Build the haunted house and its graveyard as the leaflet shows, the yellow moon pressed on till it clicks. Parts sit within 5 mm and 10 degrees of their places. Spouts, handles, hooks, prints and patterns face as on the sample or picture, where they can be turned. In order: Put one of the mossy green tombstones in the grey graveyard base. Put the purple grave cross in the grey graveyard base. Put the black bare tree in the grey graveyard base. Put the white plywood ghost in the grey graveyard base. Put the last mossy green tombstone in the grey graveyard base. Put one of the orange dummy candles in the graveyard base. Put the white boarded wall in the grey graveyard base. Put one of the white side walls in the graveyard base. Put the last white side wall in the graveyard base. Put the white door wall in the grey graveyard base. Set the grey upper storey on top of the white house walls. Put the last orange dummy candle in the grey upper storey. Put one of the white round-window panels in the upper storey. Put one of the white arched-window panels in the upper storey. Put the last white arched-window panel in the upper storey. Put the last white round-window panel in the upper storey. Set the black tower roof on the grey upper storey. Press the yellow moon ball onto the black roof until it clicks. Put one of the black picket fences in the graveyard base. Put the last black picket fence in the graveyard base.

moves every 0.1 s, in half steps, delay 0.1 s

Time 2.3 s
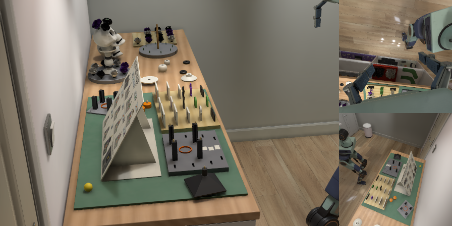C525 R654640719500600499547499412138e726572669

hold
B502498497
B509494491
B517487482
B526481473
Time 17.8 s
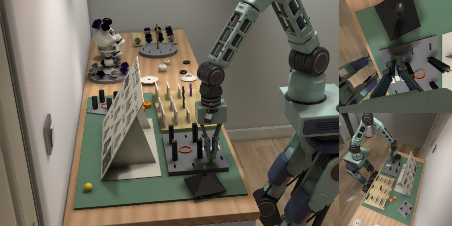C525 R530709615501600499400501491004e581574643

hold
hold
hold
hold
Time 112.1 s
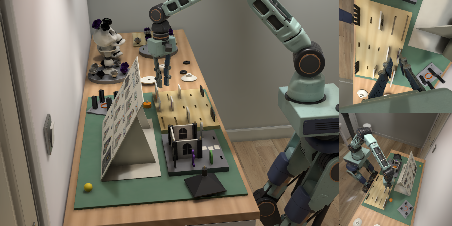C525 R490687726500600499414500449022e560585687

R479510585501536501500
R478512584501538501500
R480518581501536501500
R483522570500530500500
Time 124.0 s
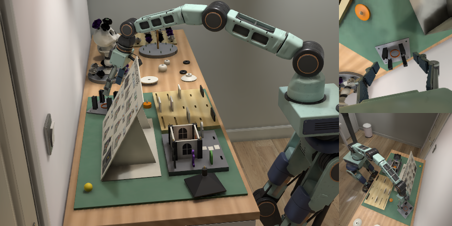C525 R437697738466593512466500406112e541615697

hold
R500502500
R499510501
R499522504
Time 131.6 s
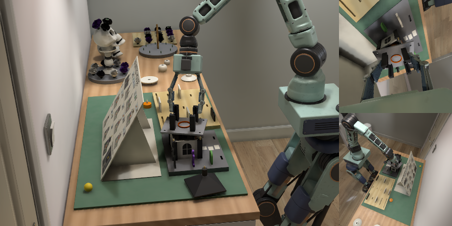C525 R511681645490591461596499473085e590566684

R511494494500536500500
R511496494499536499500
R511496494499536499500
R508496494500534500500
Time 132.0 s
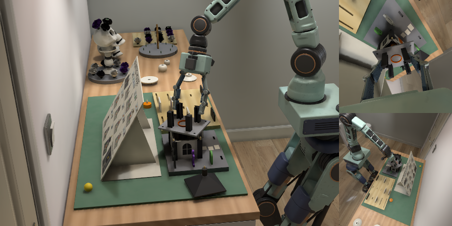C525 R514680644478591466583499444085e598563678

R510498493500534500500
R508498491500536500500
R510498490500536500500
R508500489500536500500
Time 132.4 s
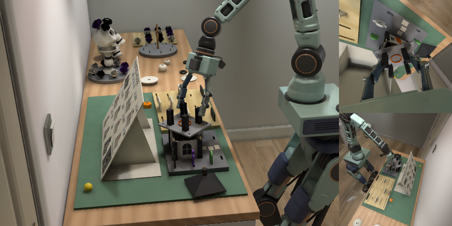C525 R515679642471591472568499426085e605561674

R507502490500536500500
R507502490499538499500
R507500490499538499500
R505500489500536500500
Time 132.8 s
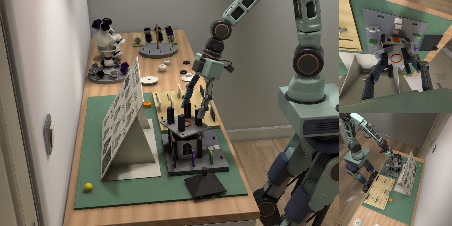C525 R517680640465592481545499411085e608561671

R504502487500536500500
R504504487499536499500
R503502489499532499500
R500502492499524501500
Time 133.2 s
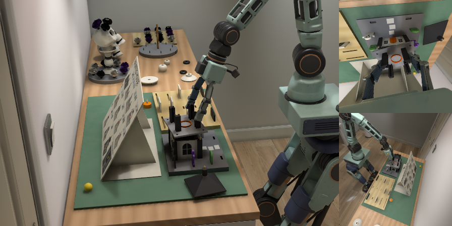C525 R518680638461592493517500402085e608561669

R501500496499514501500
R501500499500506500500
hold
R500500500500502500500
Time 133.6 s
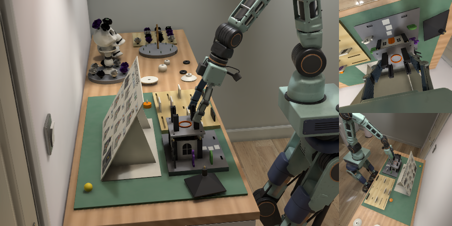C525 R518681637461592496511500401085e607561669

hold
hold
hold
R500504500
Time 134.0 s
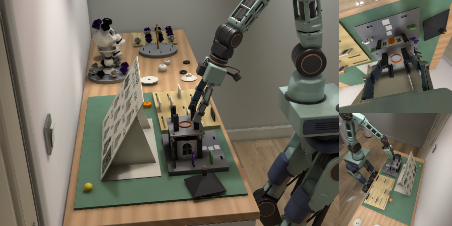C525 R518681637460592496510500401085e607561669

R499508501
R499508501500500503500
R500508503
R500510503
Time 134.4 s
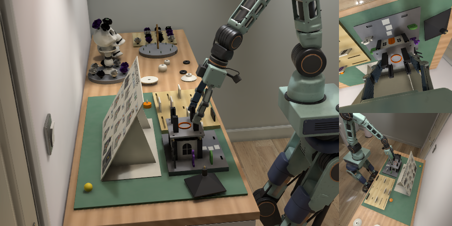C525 R518683638459591496510500401085e606561669

R499510501
R500510500500502500500
R501508499
R501508499
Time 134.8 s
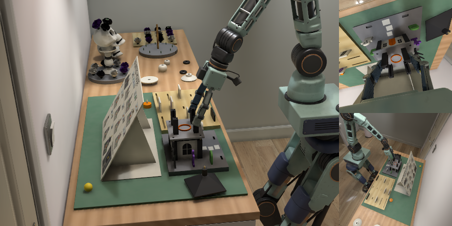C525 R518685638459591496509500400085e604561669

R500510500
R500510500
R500510500
R501510501
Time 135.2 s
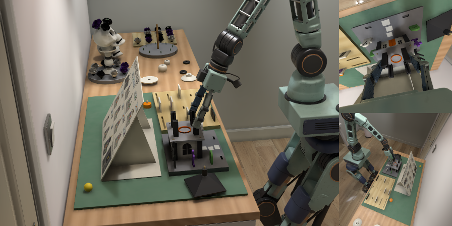C525 R518687638459591496509500400085e603562669

R500508500
R500500500
hold
hold
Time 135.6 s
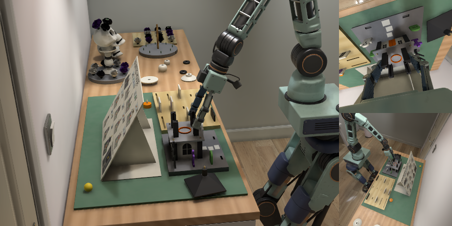C525 R518687638459591496509500400085e603562669

hold
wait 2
R500500500500500500519
hold
hold
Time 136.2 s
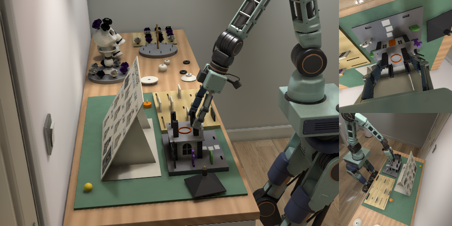C525 R518687638459591496509500400097e603562669

hold
hold
R500490500
R500476500
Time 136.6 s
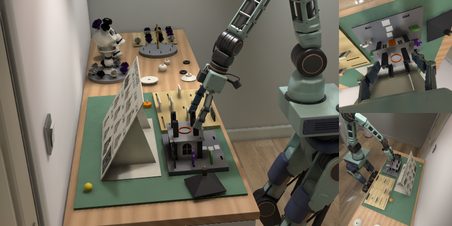C525 R518686638459591496509500400104e603561669

R500462503
R496452507
R488460527500500497500
R476478554501500496500
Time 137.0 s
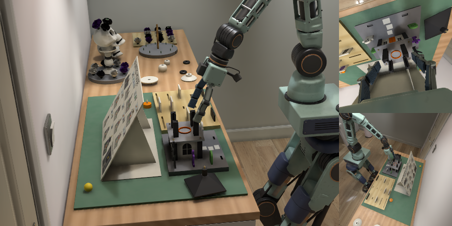C525 R517677640460591496509500400104e610560669

R462492580501500493500
R457504591501500493500
R455510598501502493500
R455514598501502493460
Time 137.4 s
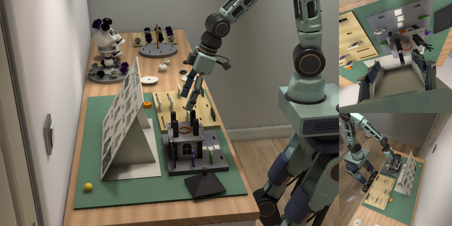C525 R509677656464593496509500400104e604561673

R457518597503500491460
R455520598503500491460
R455522598503500491467
R457522597501502490500
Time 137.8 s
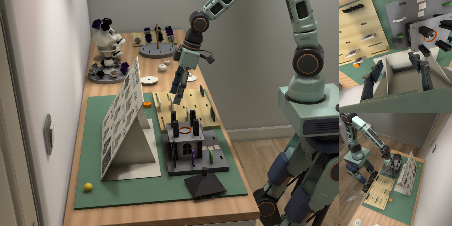C525 R500681677470595497509500400073e592565680

R457524597501502490500
R457526594503500489500
R458528593503500489500
R457528594503502489500
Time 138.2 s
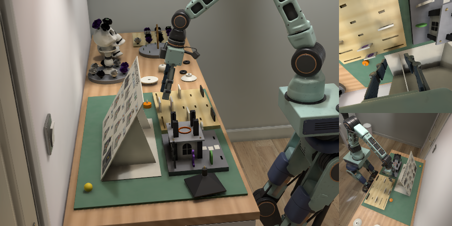C525 R491686698479598497509499400060e578573690

R457530594503502489500e440552551
R457532594503502489500
R458536593504502487500
R459538591504502487500
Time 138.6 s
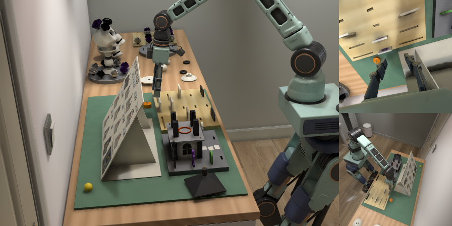C525 R481694721490600499507499400060e564586701

R462540583501500487500
R466542576503500489500
R474538556503500491500
R485528527501500496500
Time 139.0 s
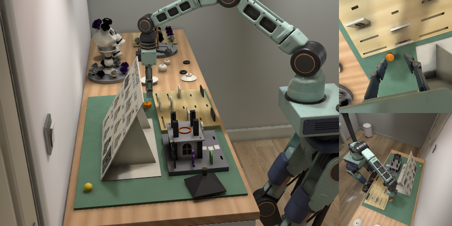C525 R474702736499600499507499400060e552604708

R493514510
R497506503503502500500
hold
hold
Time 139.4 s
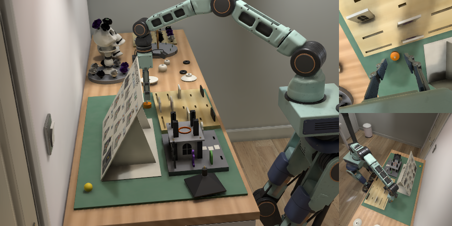C525 R473705738501600500507500400060e550607709

R500508500
R499518501
R499534501500498503500
R497542503
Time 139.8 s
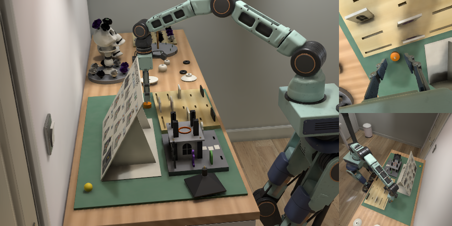C525 R473707739500600500507500400060e550608709

R499538501
R499526501500500500471
R500514500
R500506500
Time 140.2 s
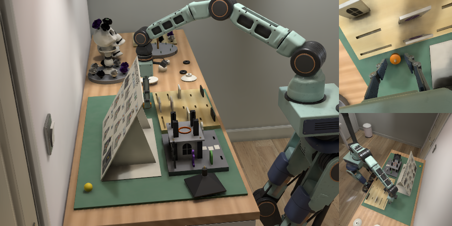C525 R473715739500600500507500400055e548611710

hold
hold
hold
hold
R500500500500500500494
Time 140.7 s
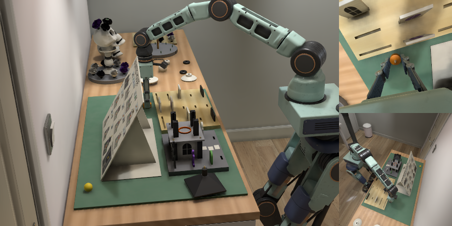C525 R472715739500600500507500400035e548611710

hold
hold
R500486500
R501468499500502500500
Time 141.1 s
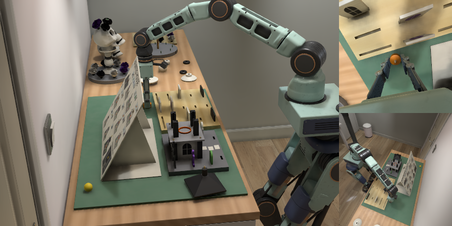C525 R472713739500600500507500400035e549610710

R504440490500506500500
R508418477500512500500
R512404462500516500500
R517404450499518499500
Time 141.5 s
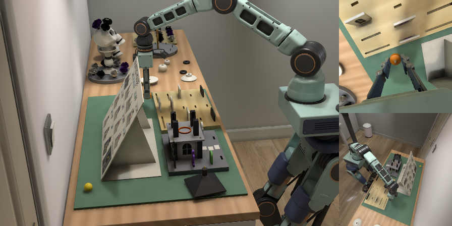C525 R474698734499600500499500400035e553600705

R522406443499520499500
R524410437499522499500
R524412434499524499500
R524414432499526499500
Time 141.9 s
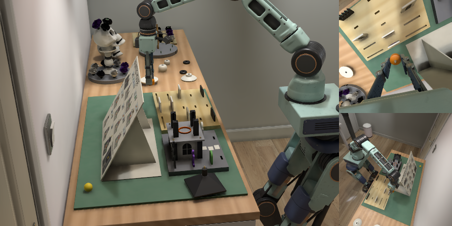C525 R479678721499600500483500401035e561586696

R524418429499526499500
R525420427499526499500
R527420426499528499500
R528424424499530499500
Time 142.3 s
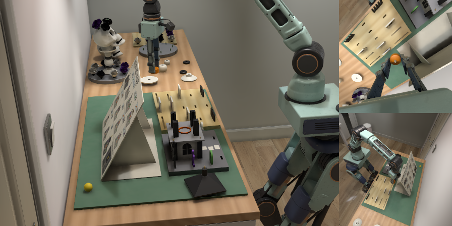C525 R484660705499600500463500407035e570577687

R528426422499530499500
R528428422499530499500
R530428420499530499500
R529430417499532499500
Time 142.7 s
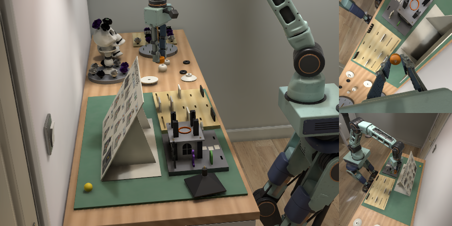C525 R491644688500600500443500418035e578570679

R529436415499532499500
R531440410499532499500
R534448407499532499500
R535458406500530500500
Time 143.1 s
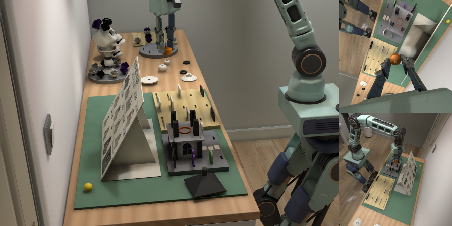C525 R498630666500600500423500437035e585567672

R536478402500530500500
R535504400499530499500
R531542410499530499500
R525572427497528500500
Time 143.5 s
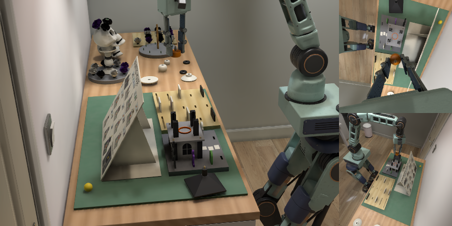C525 R505632648500600501412501453035e590565667

R519592449497526500500
R513604466497526500500
R508608477500526500500
R505610483500524500500e480508498
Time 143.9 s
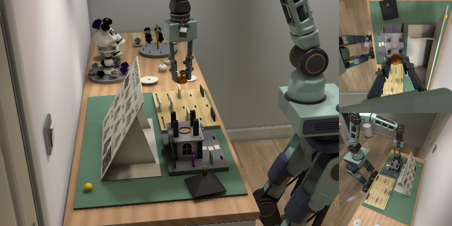C525 R508653639501600500404501471035e589566665

R504610490500522500500
R503610494499520501500
R503596494499516501500
R503580497500512500500
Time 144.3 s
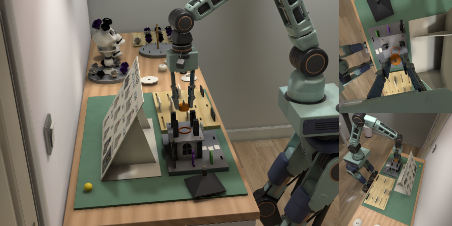C525 R509676637501600500401501486035e583568663

R500566500500508500500
R500554500499506501500
R500530500
hold
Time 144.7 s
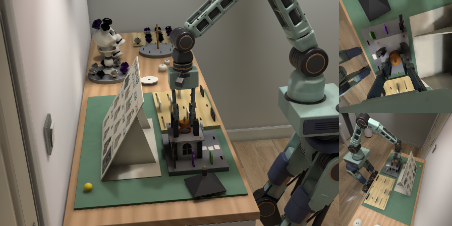C525 R509688637501600500400500491035e578571662

hold
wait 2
R500502500501500499500
R501504499
R500508497503500500500
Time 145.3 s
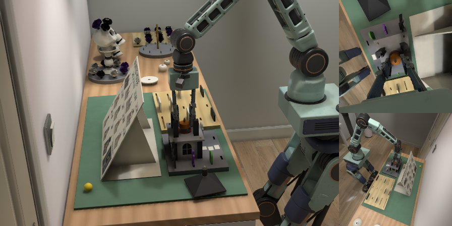C525 R509688637501600500400501491035e578571661

R500508497
R500510497
R500510500
R501510501
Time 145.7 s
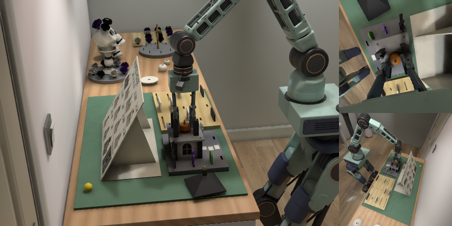C525 R509690637501600501400501491035e577572661

R501510501
R500510500
R500508500
R500510500
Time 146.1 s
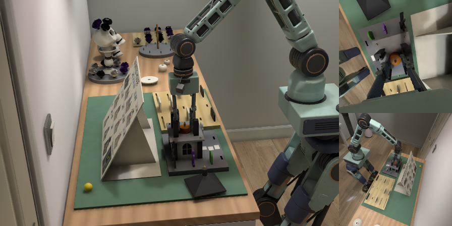C525 R509691637501600501400501491035e576572661

R500500500
hold
R500500500500500500500
hold
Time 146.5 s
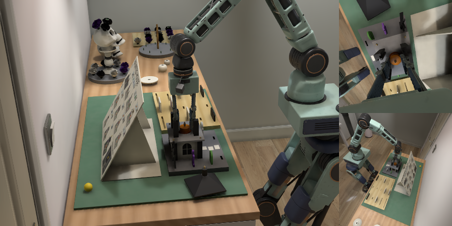C525 R509691637501600501400501491034e577572661

hold
hold
R500500500500500500514
hold
hold
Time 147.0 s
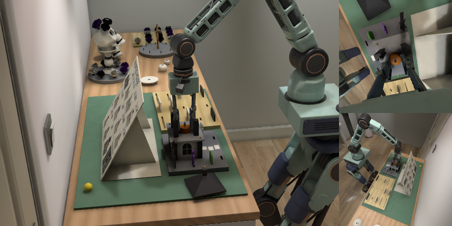C525 R509691637501600501400501491037e576572661

hold
hold
hold
R499494499
R500482500
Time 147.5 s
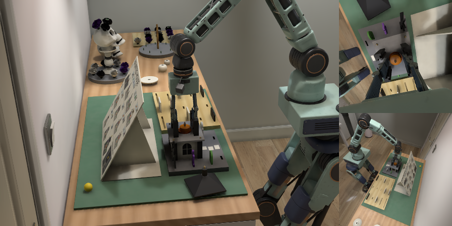C525 R509691637501600501400501491049e577572661

R500462500
R500440500
R499422501
R499408504
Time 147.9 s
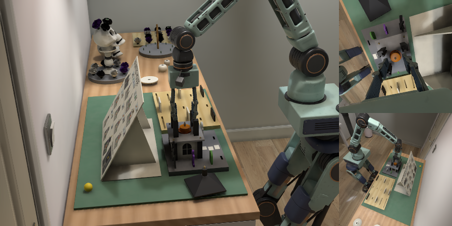C525 R509681637501600501400501491049e582569662

R499400507
R497396511
R495398520
R491400530
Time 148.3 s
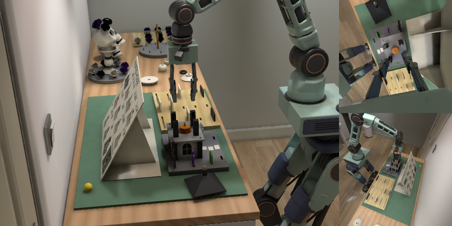C525 R508659639501600501400501491049e589566664

R487412548500500500473
R482438571
R475466587
R472498595
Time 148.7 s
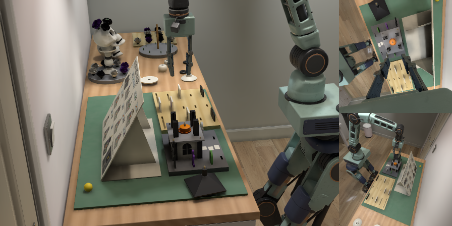C525 R504642653501600501400501490023e590565668

R472524598500498500500
R475540595
R476550594
R476554588
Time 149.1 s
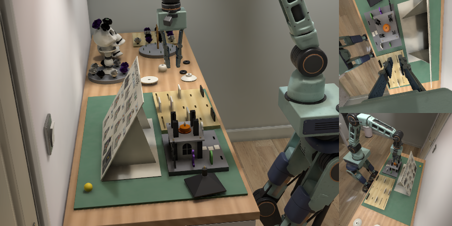C525 R499649674501600500401501490022e586567672

R476558588
R478560584
R479564582
R479566580
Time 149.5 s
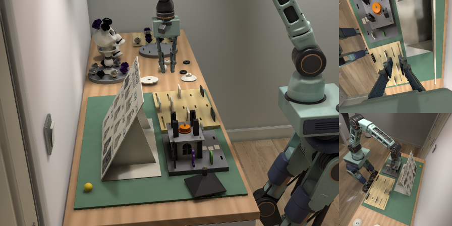C525 R494663692501600500401501490022e578571677

R478568581
R479570580500498503500
R480570575
R482572571e460536542
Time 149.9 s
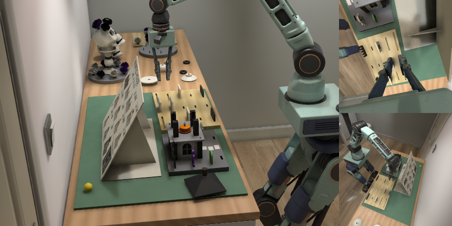C525 R491676708500600499401500489022e568577684

R483576567
R484576560
R488564541
R493548521
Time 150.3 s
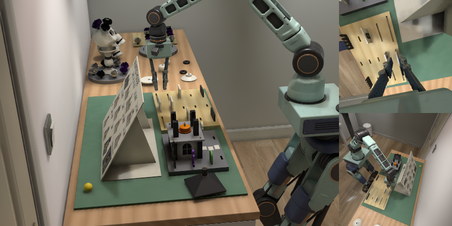C525 R487692721500600499401500489022e560586692

R497528509
R500510503
hold
R501500499
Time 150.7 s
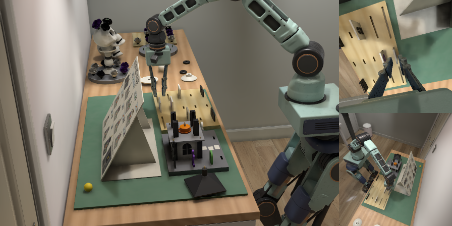C525 R487697723500600500401500489022e559587693

hold
R499504499
R500512500
R500526500
